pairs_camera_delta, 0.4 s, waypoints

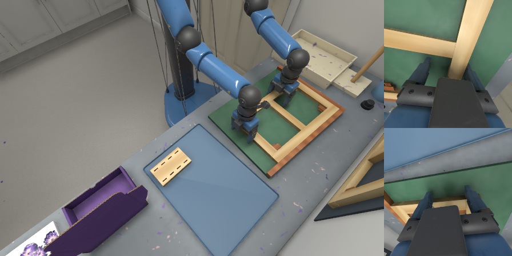R 212 22 832, 10 56 82, -60 -63 50, 80. L 400 -141 922, 4 50 86, -61 -68 42, 81. Base. Camera 776, -4 -50 -86

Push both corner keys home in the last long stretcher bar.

R: position x=+0 y=+1 z=+0 | L: position x=-3 y=-3 z=+1 rotation rx=-0.2 ry=+0.1 rz=-0.1 grip=-1 | base forward=+0 left=+0 turn_left=+0.0
